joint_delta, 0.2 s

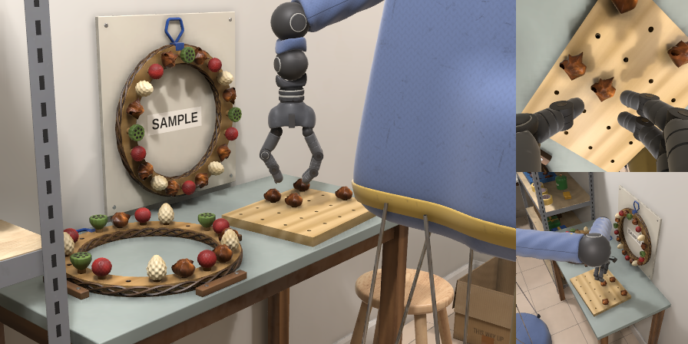R joints 104 49 -122 117 -69 0 -64, 649 -305 105, -3 -2 -100, -78 -63 3, 44, tips 0 -34 176, 15 32 178, -15 32 178. Torso joints 731. Base. Camera -429 1027 546, 65 -72 -25, -75 -67 0

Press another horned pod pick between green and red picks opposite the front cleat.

R499504498494499496491499t500500500i500500500m500500500 B500500500
